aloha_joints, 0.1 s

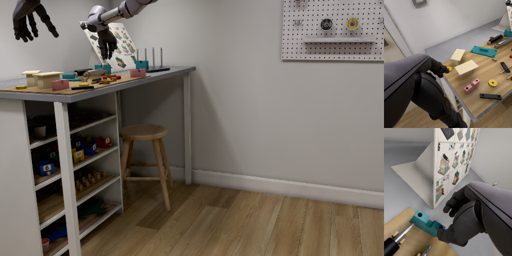R joints -6 10 78 -28 -67 89, 370 -450 893, 0 0 -100, 23 -97 0, 34, tips 15 22 124, 23 71 125, 5 71 125, -11 40 66, -27 38 60. L joints -55 14 135 38 -46 -8, 159 199 1003, -11 -40 -91, -98 21 3, 96, tips 15 12 123, 26 -105 124, 5 -106 125, -16 -106 122, -40 -102 103. Torso joints 767. Base. Camera -730 1177 998, 35 -90 -24, -93 -36 -1
[-0.959, 0.248, 2.358, 0.663, -0.802, -0.139, 1.00, 0.015, 0.012, 0.123, 0.026, -0.105, 0.124, 0.005, -0.106, 0.125, -0.016, -0.106, 0.122, -0.040, -0.102, 0.103, -0.102, 0.183, 1.366, -0.493, -1.168, 1.547, 0.36, 0.015, 0.022, 0.124, 0.023, 0.071, 0.125, 0.005, 0.071, 0.125, -0.011, 0.040, 0.066, -0.027, 0.038, 0.060, 0.767, 0.000, 0.000, 0.000]

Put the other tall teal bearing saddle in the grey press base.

[-0.959, 0.247, 2.358, 0.663, -0.803, -0.139, 1.00, 0.015, 0.012, 0.123, 0.026, -0.105, 0.124, 0.005, -0.106, 0.125, -0.016, -0.106, 0.122, -0.040, -0.102, 0.103, -0.084, 0.171, 1.282, -0.520, -1.110, 1.582, 0.36, 0.015, 0.021, 0.124, 0.023, 0.071, 0.125, 0.005, 0.071, 0.125, -0.012, 0.040, 0.065, -0.027, 0.038, 0.060, 0.767, 0.000, 0.000, 0.000]
